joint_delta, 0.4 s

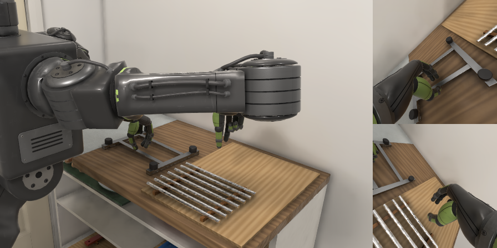R joints 110 64 -118 118 69 -47 41, 475 -236 124, 0 0 -100, 93 37 0, 33, tips 15 23 124, 23 71 125, 6 71 125, -10 41 66, -21 39 60. L joints 89 24 -111 121 40 -79 105, 414 33 37, -1 1 -100, -100 7 1, 20, tips 16 -31 123, 23 -66 124, 6 -67 124, -10 -40 65, -21 -39 58. Torso joints 404. Base. Camera -285 -731 524, 72 59 -37, 65 -76 4

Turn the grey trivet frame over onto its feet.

R498500499499498502501501t500500500i500501500m500500500r500500499l500500500 L473491471477459519517510t499507502i500497501m500497501r500500501l500500501 T501 B500500500
